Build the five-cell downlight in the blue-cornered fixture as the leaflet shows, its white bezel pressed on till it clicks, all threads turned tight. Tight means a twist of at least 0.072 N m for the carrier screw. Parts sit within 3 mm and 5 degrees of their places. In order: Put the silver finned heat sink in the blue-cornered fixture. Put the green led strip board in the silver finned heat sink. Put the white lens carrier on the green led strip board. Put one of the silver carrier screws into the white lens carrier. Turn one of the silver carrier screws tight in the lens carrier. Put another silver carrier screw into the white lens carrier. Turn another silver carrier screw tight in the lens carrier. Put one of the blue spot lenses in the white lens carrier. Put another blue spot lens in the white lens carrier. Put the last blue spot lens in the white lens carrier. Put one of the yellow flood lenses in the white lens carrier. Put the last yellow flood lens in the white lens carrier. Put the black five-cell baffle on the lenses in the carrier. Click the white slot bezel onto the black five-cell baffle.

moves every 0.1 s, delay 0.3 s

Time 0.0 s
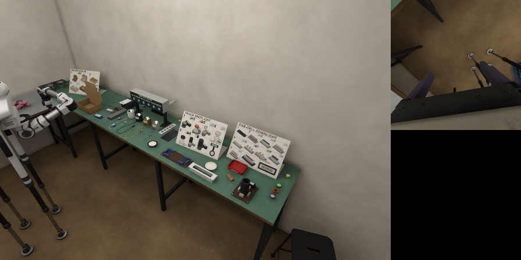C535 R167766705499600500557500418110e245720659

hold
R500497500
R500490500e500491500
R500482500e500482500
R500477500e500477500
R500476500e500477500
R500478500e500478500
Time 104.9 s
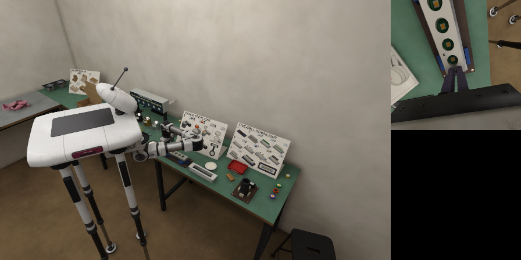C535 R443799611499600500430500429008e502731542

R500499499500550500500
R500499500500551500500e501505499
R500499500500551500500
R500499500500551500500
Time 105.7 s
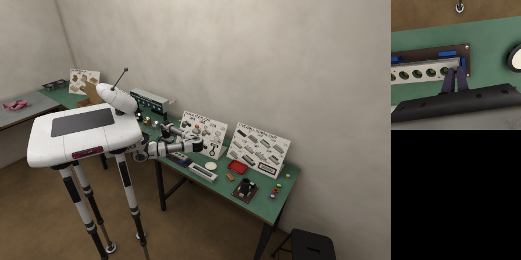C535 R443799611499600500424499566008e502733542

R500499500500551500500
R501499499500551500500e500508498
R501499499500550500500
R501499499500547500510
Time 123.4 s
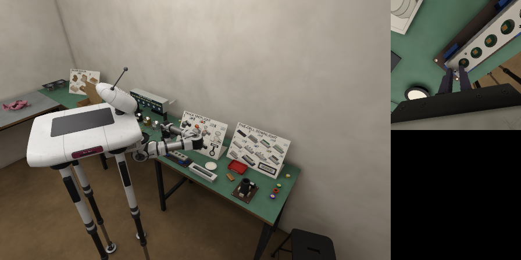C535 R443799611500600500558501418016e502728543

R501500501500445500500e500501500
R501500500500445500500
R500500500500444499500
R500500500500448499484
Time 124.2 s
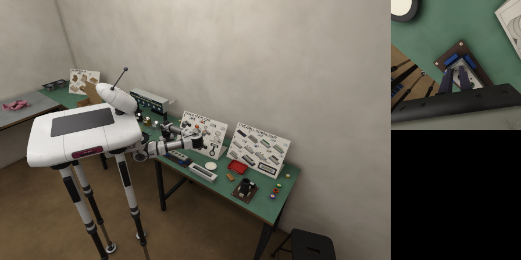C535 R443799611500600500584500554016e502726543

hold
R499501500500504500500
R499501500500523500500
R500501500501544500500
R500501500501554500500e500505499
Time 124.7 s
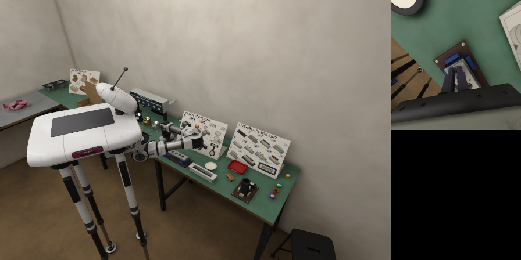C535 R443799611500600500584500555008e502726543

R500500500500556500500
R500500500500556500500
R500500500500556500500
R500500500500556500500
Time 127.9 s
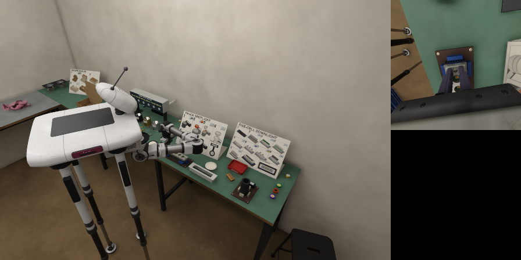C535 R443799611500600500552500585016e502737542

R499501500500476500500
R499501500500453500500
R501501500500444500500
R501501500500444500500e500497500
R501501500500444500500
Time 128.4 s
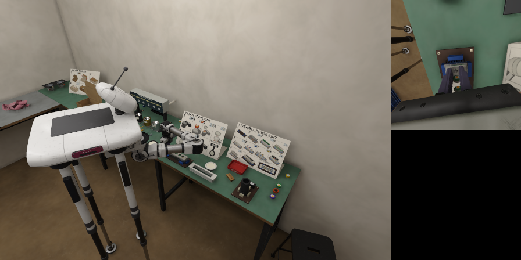C535 R443799611500600500531500595016e502735542

R500501500500444500500
R500501500500444500500
R499501500500444500500
R499501500500444500500e500499501
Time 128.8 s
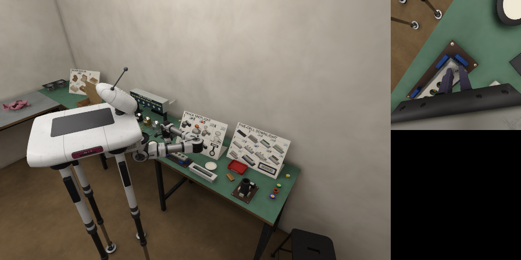C535 R443799611500600500450500587016e502733542

R500501500500444500500
R501501499500444500500
R501501499500444500500
R501501500499444500500
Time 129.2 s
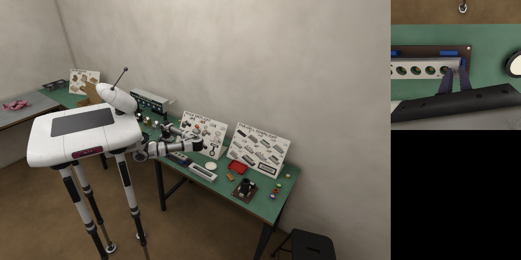C535 R443799611500600500402500521016e502732543

R501501500500445500500
R500501500500445500500e500501500
R499501500500444500500
R500501500500444500500
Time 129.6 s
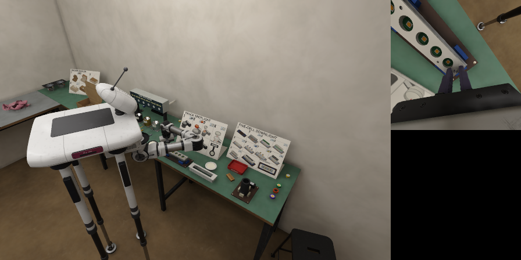C535 R443799611500600500419500442016e502729542

R501501500500444500500
R501501500500444500500
R500501500500444500500
R501501500500444500500
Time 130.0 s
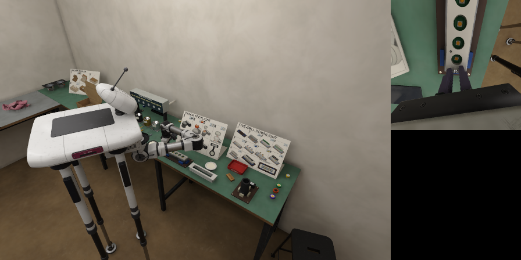C535 R443799611499600501488500401016e502729543

R501501500500444500500
R501501500500444499500
R500501501500444500500e500501501
R500501501500444500500
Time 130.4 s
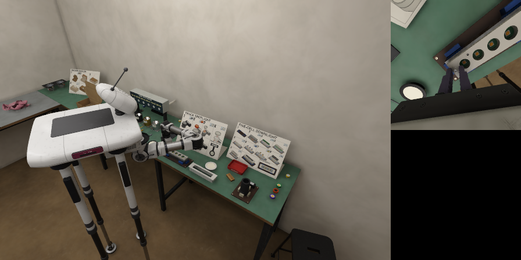C535 R443799611499600500566501425016e502727543

R500501499500444500500
R500501500500444500500
R501501500500448500484
R500501501500467500500
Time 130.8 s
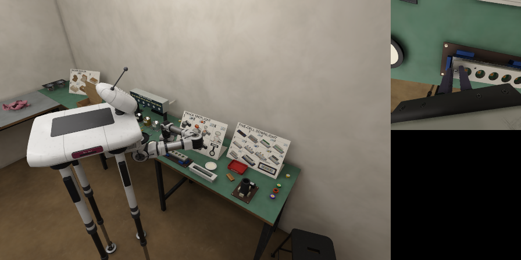C535 R443799611499600501600501499016e502726543

hold
hold
R500501500500504500500
R500501500500523500500e500504500
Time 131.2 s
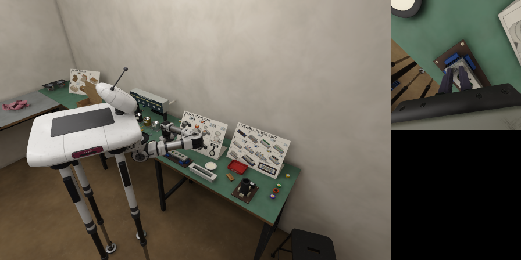C535 R443799611500600500583500556009e502725543

R500501500500544500500
R500501501500555500500
R500501501500557500500
R500501500500557500500
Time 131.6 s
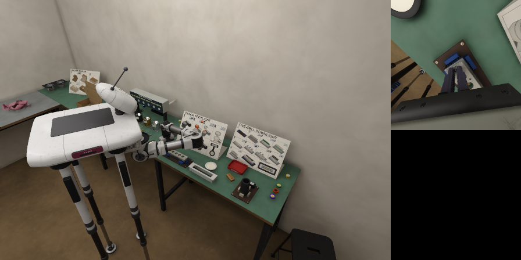C535 R443799611500600500593500536008e502726543

R500501500500557500500e500505500
R501501500500557500500
R501501500500557500500
R501501500500557500500
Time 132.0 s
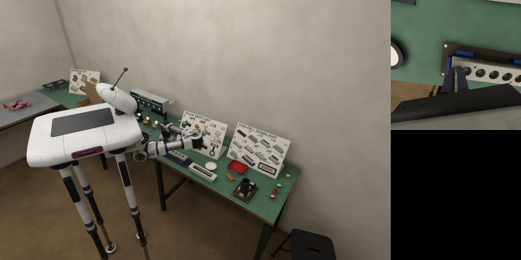C535 R443799611499600500589501455008e502727543

R501501500500557499500
R501501499500556499500e500505500
R501501499500556500500
R501501499500557500500
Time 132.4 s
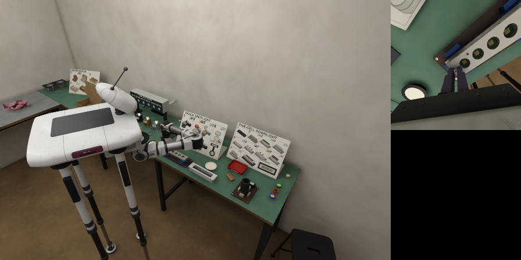C535 R443799611499600500526501404008e502728543

R501501498500557500500
R501501498499557500500
R501501498499557500500e500505500
R501501498499556499500
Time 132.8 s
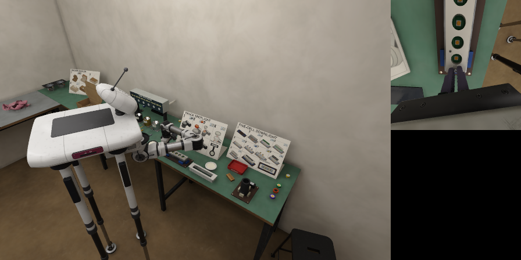C535 R443799611499600501446500416008e502729543

R501501498499556500500
R501501498500557500500
R500501498499557500500
R500501498499556500500e500506500
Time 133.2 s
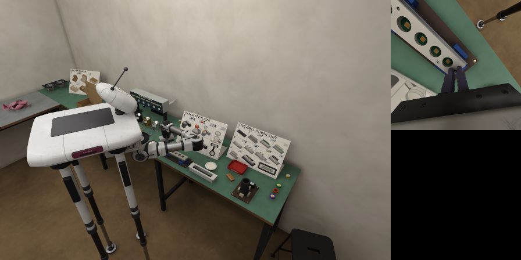C535 R443799611500600501402500483008e502731543

R500501498499556500500
R500501498499557500500
R499501498500557500500e500507499
R499501499500556500500
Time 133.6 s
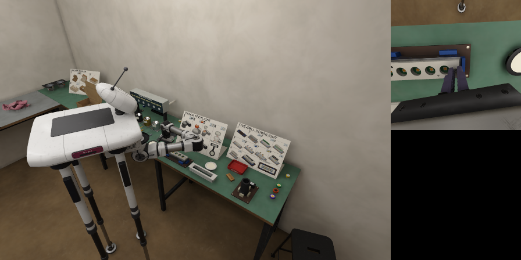C535 R443799611500600501421499561008e502733542

R499501499500556500500
R499501499500557501500
R499501499500553501510
R499501500500533501508
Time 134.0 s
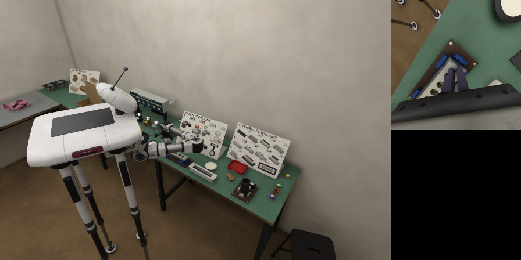C535 R444799611500600501492499600008e502735542

R499501500500512500500
R499501500500503500500
hold
hold
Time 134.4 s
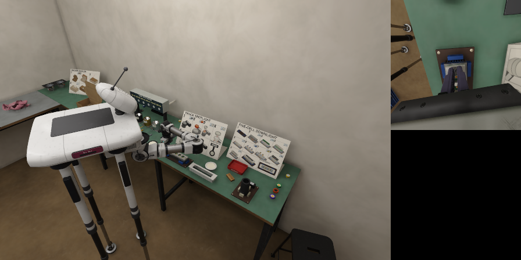C535 R443799611500600500550500586008e502736542

hold
hold
R499501500500477500500
R499501500500453500500
R500501500499444500500e501497500
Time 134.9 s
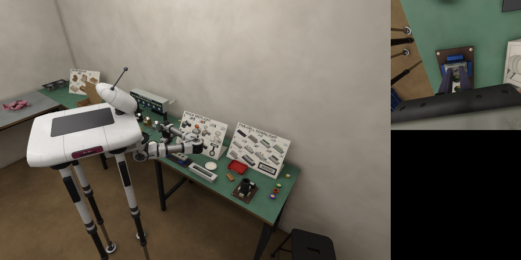C535 R443799611500600500551500586016e502736542

R501501499499444500500
R501501500500444500500
R499501500500444500500
R499501500500444500500
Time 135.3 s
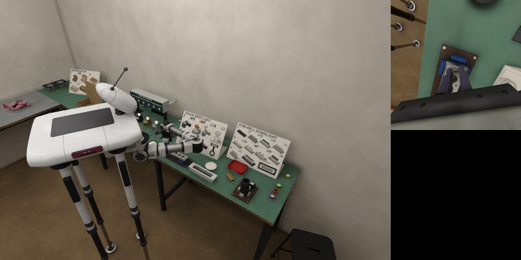C535 R443799611500600500489500599016e502734542

R499501499500444500500
R500501499500445500500
R500501499499445500500e500500501
R500501499499444500500
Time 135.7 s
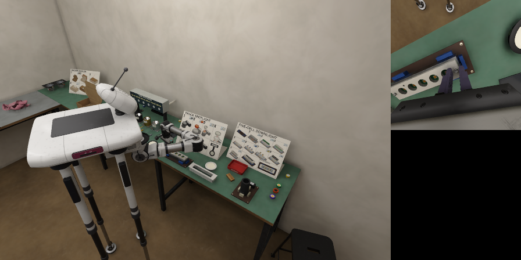C535 R443799611500600500419500559016e502732542

R501501500500444500500
R501501500500444500500
R501501500500444500500
R500501499500444500500
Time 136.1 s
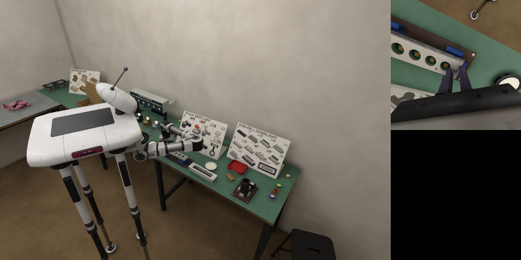C535 R443799611500600500402500480016e502731543

R501501499500444500500e500500499
R501501499500444500500
R501501500500444500500
R502501500500444499500
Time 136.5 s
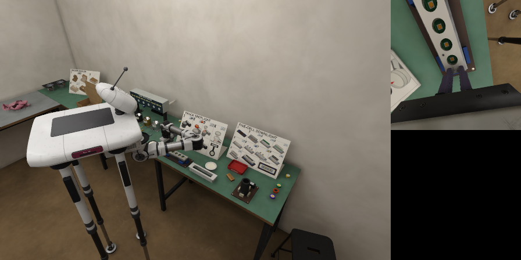C535 R443799611500600500450500414016e502729543

R501501500500445499500
R501501500499445500500
R501501501499444500500
R500501501500444500500e501501499
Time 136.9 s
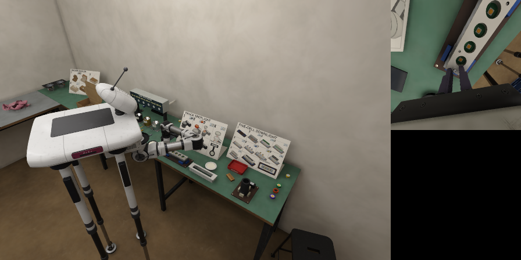C535 R443799611500600501530501405016e502727543

R499501500500444500500
R499501499500444500500
R500501499499444500500
R501501499499444500500
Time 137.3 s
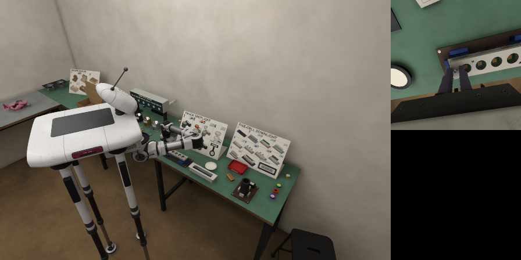C535 R443799611500600501591500458016e502727543

R501501500500448500484
R500501500500467500500
R499501500500488500500
hold
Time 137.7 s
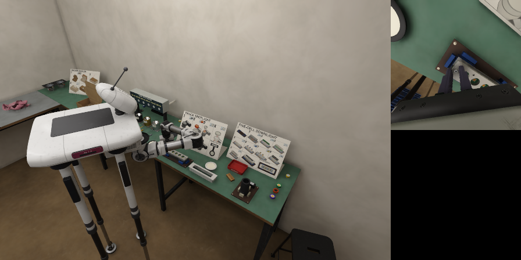C535 R443799611500600500592500538016e502725543

R500501500
hold
R500501500500504500500
R500501500500523500500e500505500
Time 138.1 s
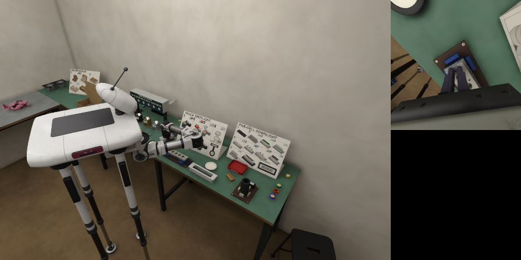C535 R443799611500600500583500556008e502725543

R500501500500544500500
R500501500500555500500
R500501500500557500500
R500501501500557500500
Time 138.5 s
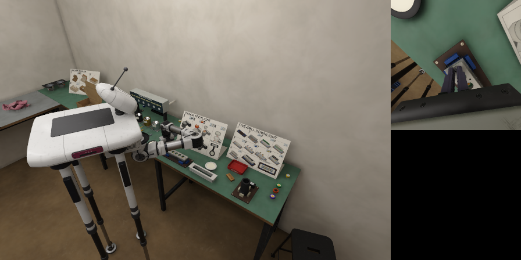C535 R443799611500600500593500536008e502726543

R501501500500557500500e500505500
R501501500500557500500
R501501500500556500500
R501501500500556499500
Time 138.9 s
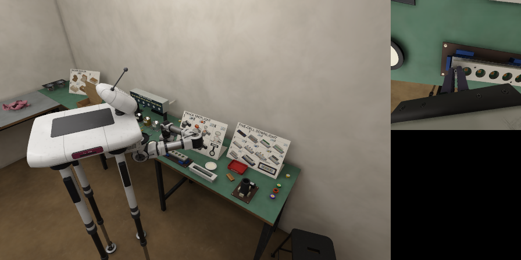C535 R443799611499600500589501455008e502727543

R501501500500556499500
R501501500500556500500
R501501499500556500500e500506499
R501501499500556500500
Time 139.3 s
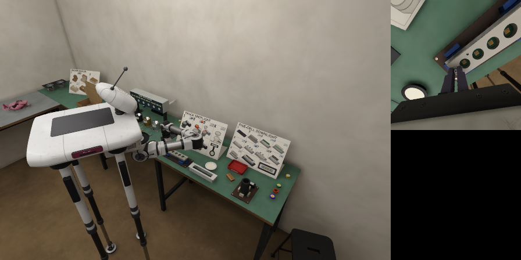C535 R443799611500600500526500404008e502727543

R501501499500556500500
R501501499500556500500
R501501499499557499500
R501501499499557500500e500507500
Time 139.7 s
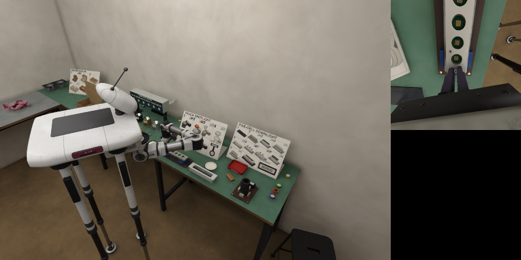C535 R443799611499600501446500416008e502729543

R501501498500556500500
R501501498500556500500
R500501498499556500500
R500501498499556500500
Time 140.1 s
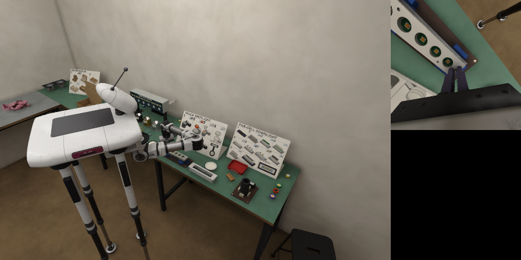C535 R443799611499600501401499484008e502731542

R500501498499556500500
R500501498499556500500
R500501499499556500500e500509500
R499501499500556500500
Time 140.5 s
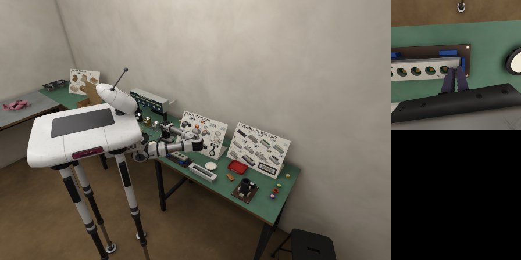C535 R443799611500600501422499562008e502732542

R499501499500556500500
R499501499500556500500
R499501499500552501510
R499501499500533501508
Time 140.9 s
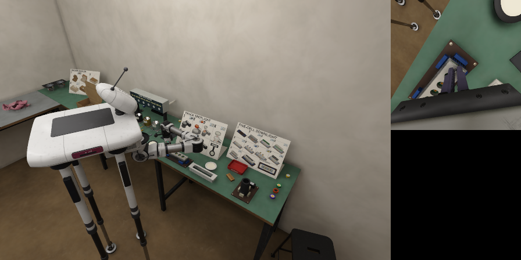C535 R443799611500600501493499600008e502734542

hold
hold
hold
hold
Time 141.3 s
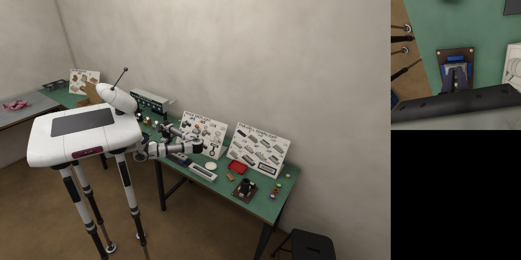C535 R443799611500600501551499586017e502736542

hold
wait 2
R500501501500487500500
R500501501500474500500
R500501500500468500500
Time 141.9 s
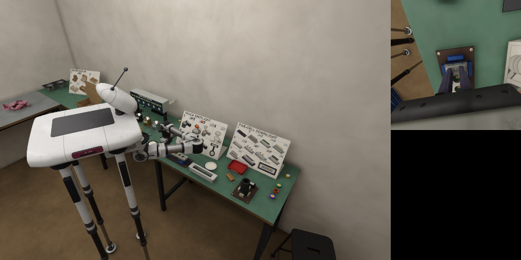C535 R443799611500600500551500586016e502736542

R500501500500470500484e500500500
R500501500500481500500
hold
hold
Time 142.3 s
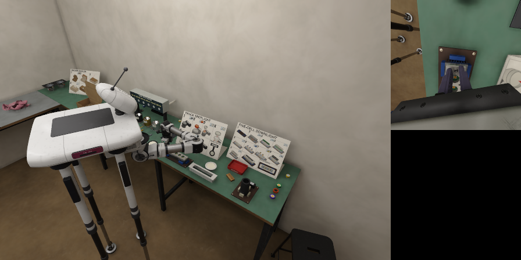C535 R443799611500600500518500598016e502735542

hold
hold
R500501499500497500500
R500501499500483500500
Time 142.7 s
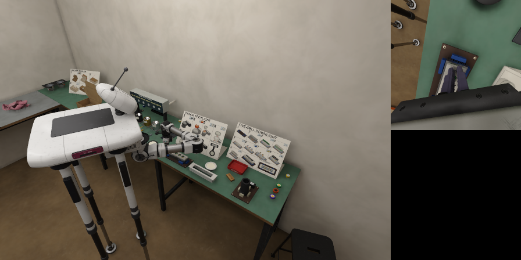C535 R443799611500600501507499600008e502735542

R500501499499470500500
R500501499499476500500
hold
hold
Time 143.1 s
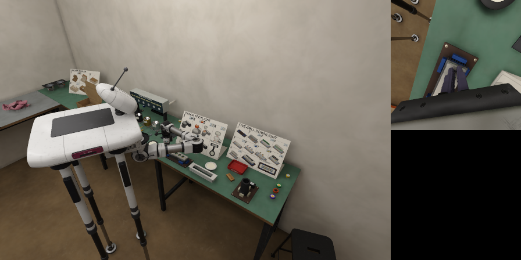C535 R443799611499600501484499599008e502734542

hold
hold
R500501499500522500500
R500501499500544500500
R500501499500552500500e499509500
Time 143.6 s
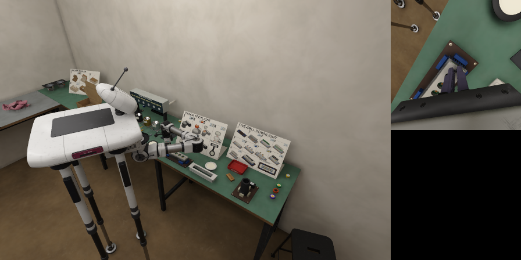C535 R443799611499600500476500597008e502734542

R500501499499549500500
R500501499499532500500
hold
R500501500500503500500
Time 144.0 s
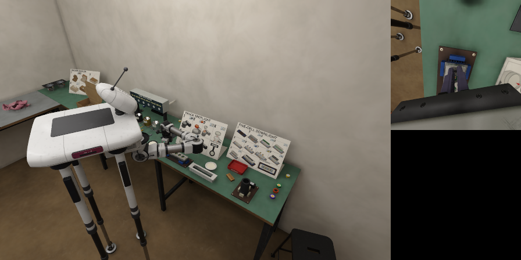C535 R443799611500600500541500591008e502736542

hold
hold
R500501500500500500510
R500501500500500500508
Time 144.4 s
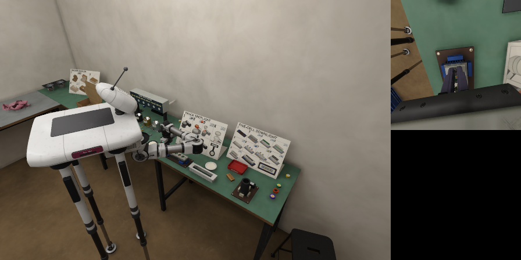C535 R443799611500600500551500586008e502737542

hold
hold
hold
hold
hold
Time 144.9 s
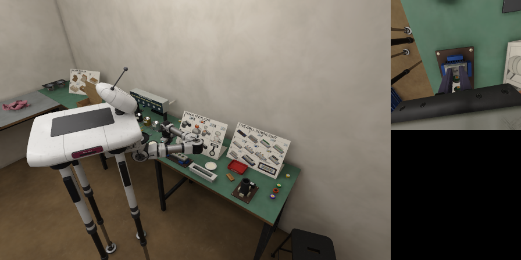C535 R443799611500600500551500586016e502737542

hold
R500501499500478500500
R500501499500456500500
R500501500500448500500
R500501501500447500500
R500501501500447500500
R500501500500451500484
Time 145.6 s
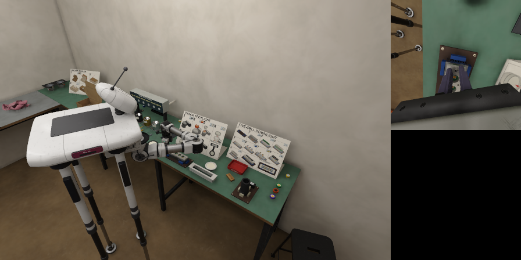C535 R443799611500600500502500600016e502735542

R500501500500469500500
R500501500500488500500
hold
hold
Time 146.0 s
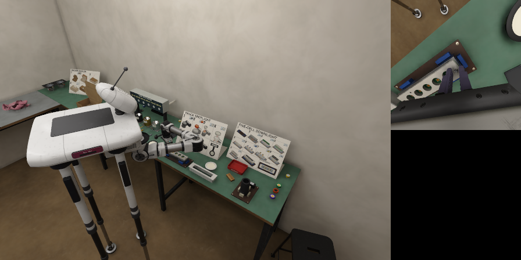C535 R443799611500600500441500580014e502732542

hold
R500501499500505500500e500506499
R500501499500524500500
R500501499500540500500
R500501500500531500500
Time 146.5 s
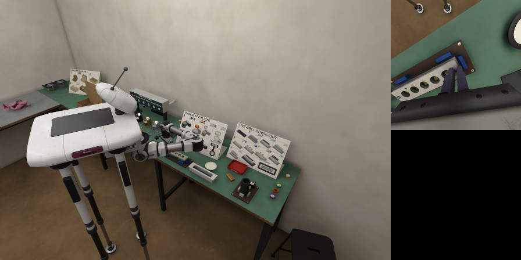C535 R443799611500600500439500579008e502733542

R501501500500513500500
hold
hold
hold
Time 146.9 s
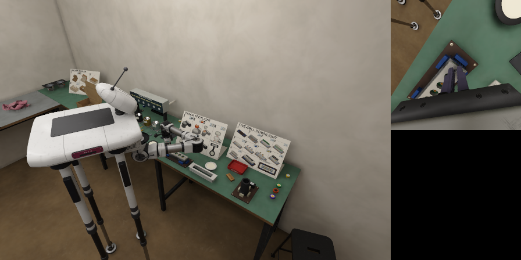C535 R443799611500600501475499597008e502734542

R501501499499523500500
R501501499499544500500
R501501499500553499500
R500501499500550499500
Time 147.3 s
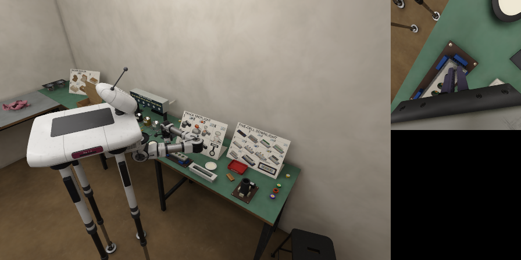C535 R443799611499600500488499599008e502734542

R500501499500532500500
hold
R500501500499503500500
hold
